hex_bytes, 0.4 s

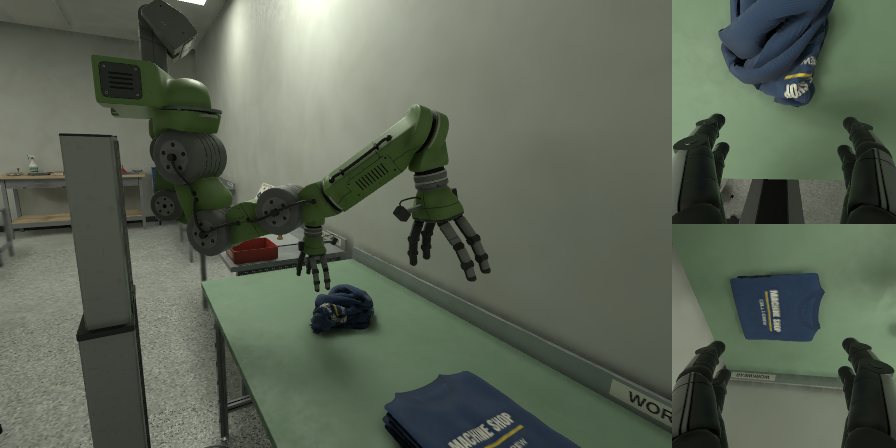R 217 214 643, 26 97 0, -47 13 87, 126, tips 18 -74 147, 18 74 147, -18 74 147, -18 -74 147. L -66 434 1099, 0 100 0, 48 0 -88, 126, tips 18 74 147, 18 -74 147, -18 -74 147, -18 74 147. Base. Camera 1435, 1 22 98, 100 -3 0

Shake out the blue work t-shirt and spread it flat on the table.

8028047FB8008008000008008008008008008008008008008008008007FC8579AA80580F8B426A80075D8038008B18048008B180480074F804800800800
